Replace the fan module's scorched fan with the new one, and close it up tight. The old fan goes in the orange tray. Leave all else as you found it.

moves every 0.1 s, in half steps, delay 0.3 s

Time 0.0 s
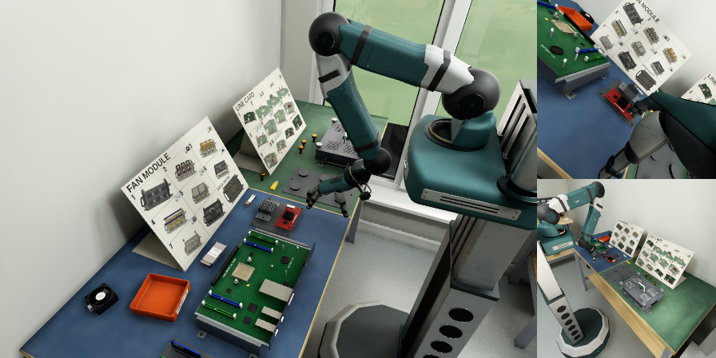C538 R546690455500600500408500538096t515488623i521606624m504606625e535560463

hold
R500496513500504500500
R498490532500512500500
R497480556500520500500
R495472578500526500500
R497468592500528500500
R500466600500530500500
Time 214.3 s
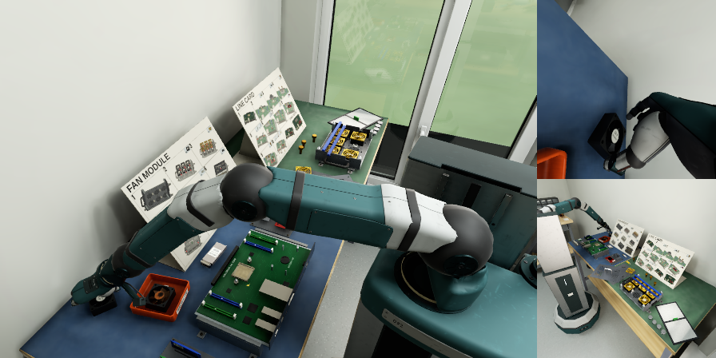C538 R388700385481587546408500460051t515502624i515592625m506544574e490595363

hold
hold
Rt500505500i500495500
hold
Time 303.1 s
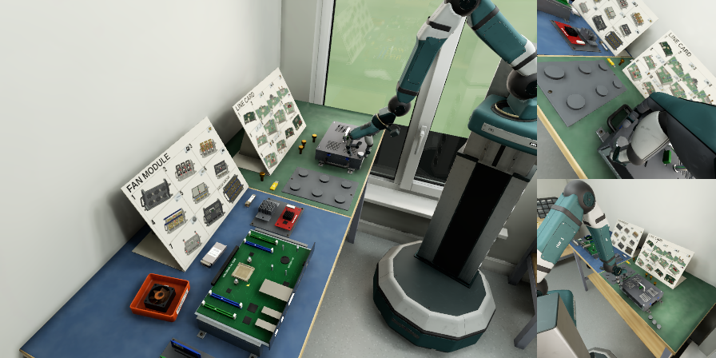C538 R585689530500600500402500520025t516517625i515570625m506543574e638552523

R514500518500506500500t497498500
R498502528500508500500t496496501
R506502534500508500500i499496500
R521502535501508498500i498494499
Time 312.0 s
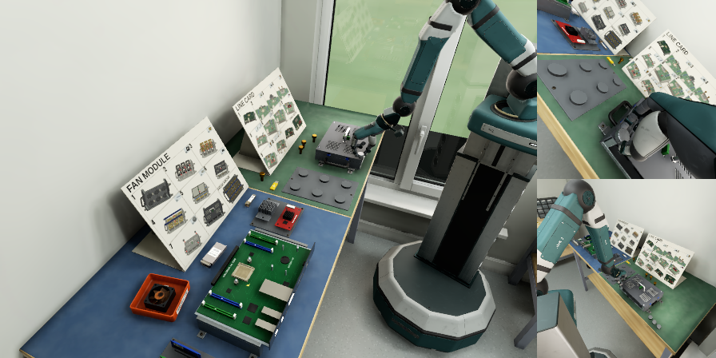C538 R589689532500600500403500522008t506530623i517562625m507545575e639551524

hold
hold
hold
hold
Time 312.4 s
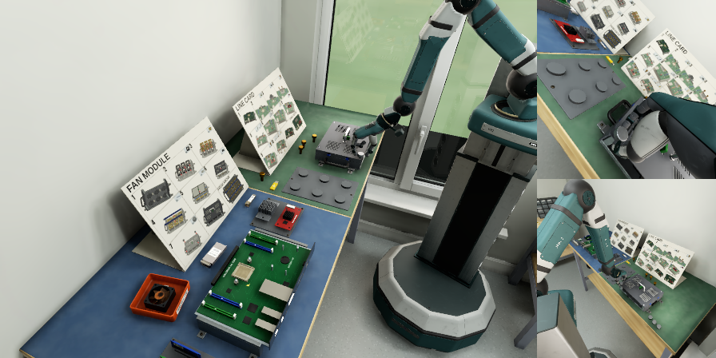C538 R590689533500600500403500523017t516525624i515568625m507545575e639551525

Rt500500501i500501500m500499499
hold
R500492500t500497501i500504500
R503472504t500497500
R509460518500502500500
R522468546503508499500
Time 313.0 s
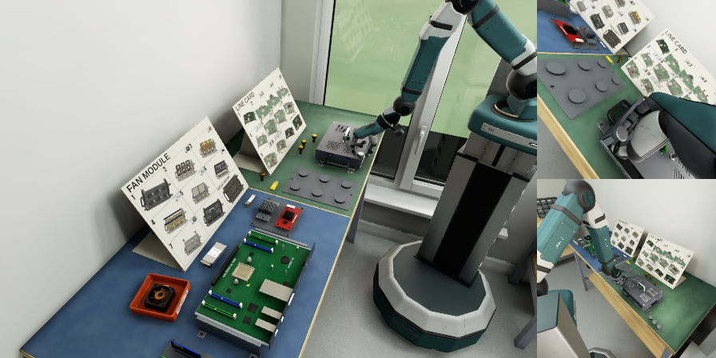C538 R590689533500600500403500523017t515524625i515569625m507544575e639550524

R535482570505512498500
R539492584507514499500
R543498585507514499500
R545500586508514497500
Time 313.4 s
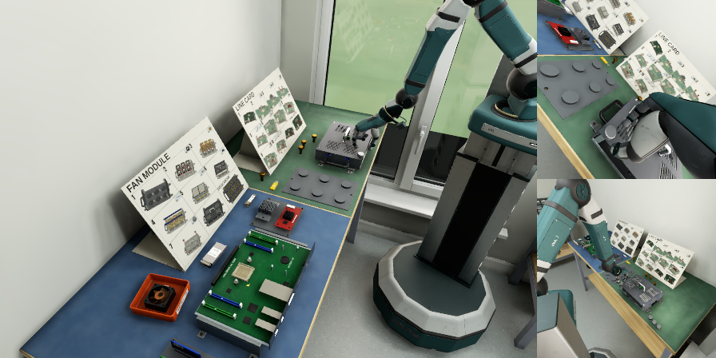C538 R593682539501600502404500527022t515521624i515572625m507544575e646545528

R544500588508516497500
R542500587506516496500
R544500588506514496500
R545500591508514497500
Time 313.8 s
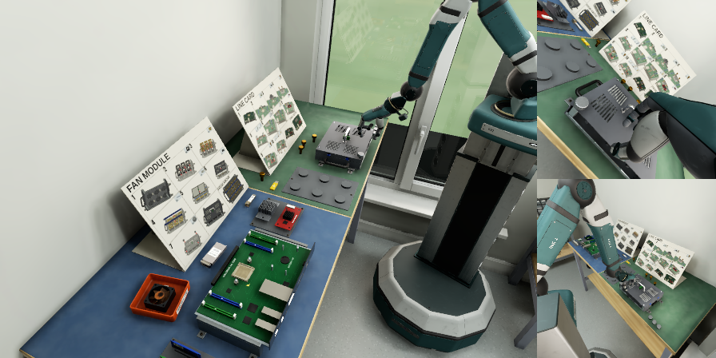C538 R602682557502600507407499538022t515521624i515572625m507544575e651544537

R545500591508514497500
R545500591506514496500
R547500592506514496500
R548500593507514495500
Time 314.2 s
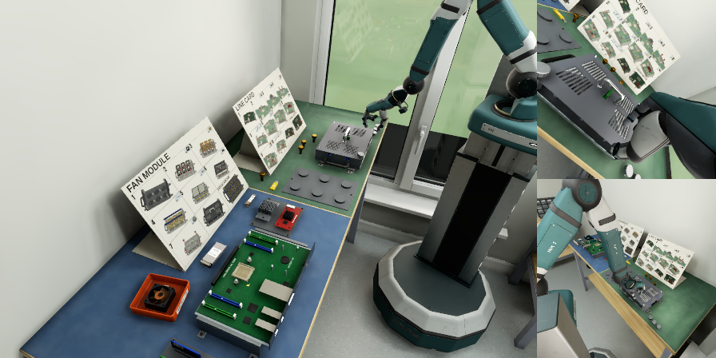C538 R611682576505599511412499548022t515521624i515572625m507544575e656545546

R549502595507512495500
R549510595507512495500
R545526586506512496500
R533556560504508497500
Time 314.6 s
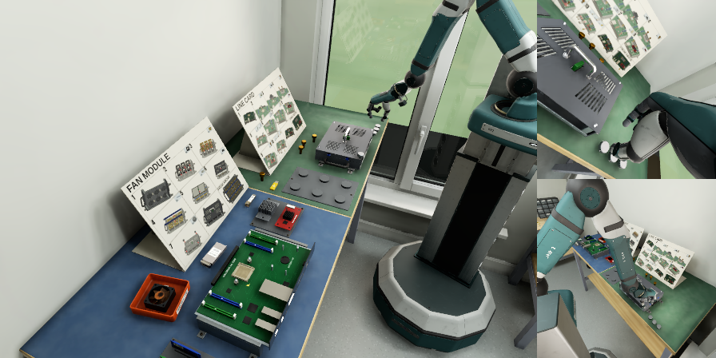C538 R621682596510598515418500557022t515521624i515572625m507544575e662547555

R518576531
R509570513503500499500
R505548504
R502522501
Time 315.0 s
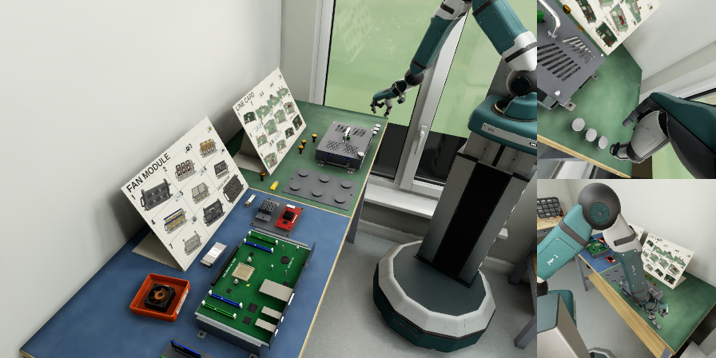C538 R629691611514598517422500562022t515521624i515572625m507544575e662557566

R501506498500500500500
hold
hold
R499510502
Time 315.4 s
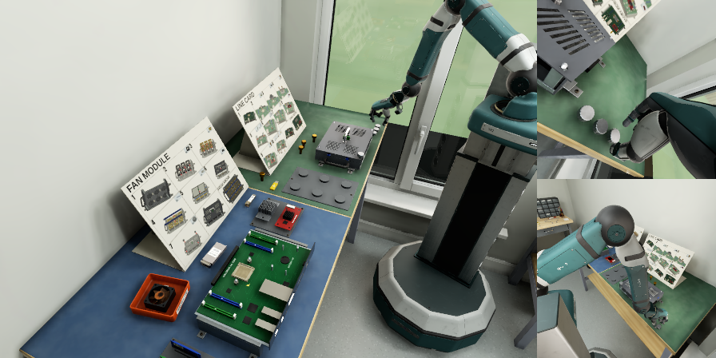C538 R629699612514597518422500562022t515521624i515572625m507544575e660562569

R501522503
R501524503
R500518500
R500510500
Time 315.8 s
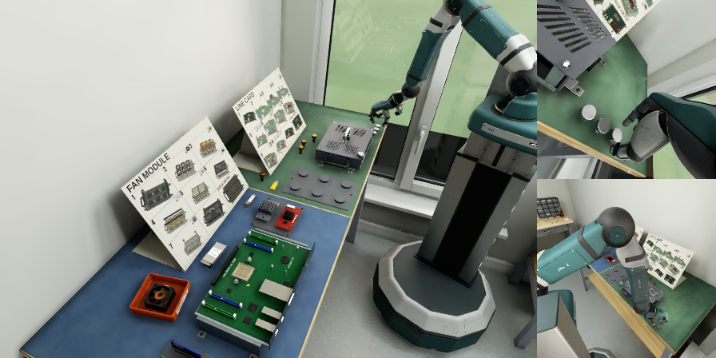C538 R629702612514597518422500563022t515521624i515572625m507544575e659564570

hold
hold
Rt500506500i500495500
hold
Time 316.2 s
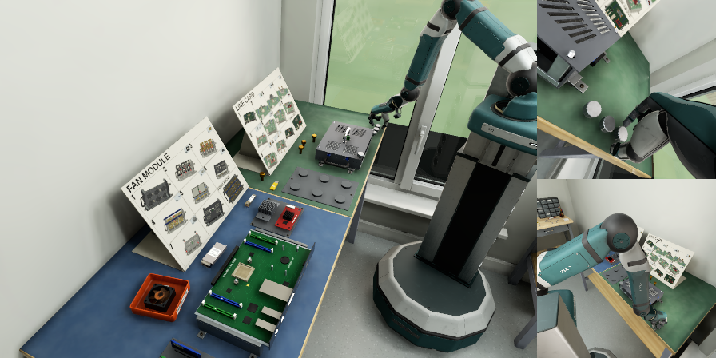C538 R629704613514597518422500563022t515521624i515572625m507544575e659567571

Rt500506500i500495500
Rt500505500i500494500
Rt500504500i500495500
Rt500505500i500494500
Rt500503499i500497499
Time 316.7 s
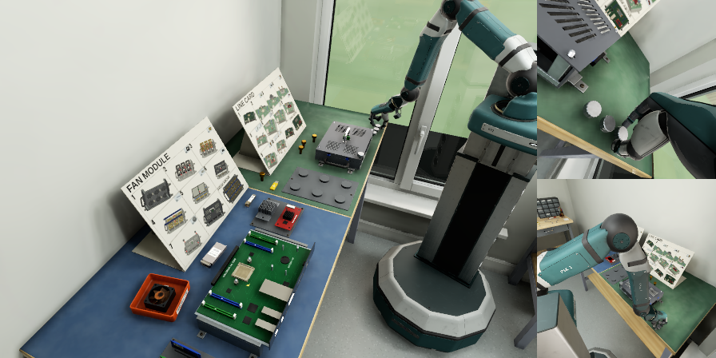C538 R629704613514597518422500563013t515527625i515567626m507544574e659567571

Rt500507498i501493498m500500498
Rt501510496i502489496m500500497
Rt501510497i502490497
Rt501512497i502489497m500500497
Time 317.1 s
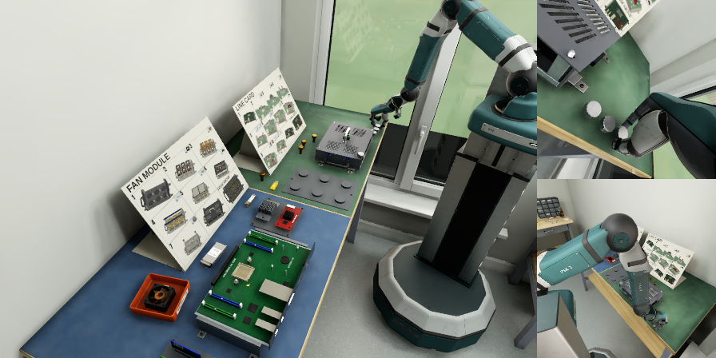C538 R629704613514597518422500563011t515528625i515565626m507544574e659567571

Rm500500497
Ri501490497m500500497
Rt501511497i501489497m500500497
hold
